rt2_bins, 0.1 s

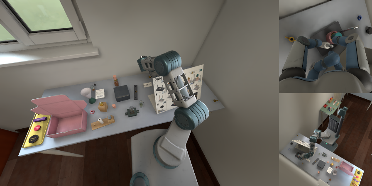R 664 -94 889, 27 -53 -81, -90 -44 -1, 34, tips 0 -27 157, 39 0 158, 0 26 158, 24 0 98. Base. Head -6 54. Camera 13 156 1556, 58 -6 -81, -10 -100 0

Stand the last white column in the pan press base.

0 121 139 136 129 133 134 201 128 128 128 128 128 128 128 128 128 128 128 128 128 128 128 128 128
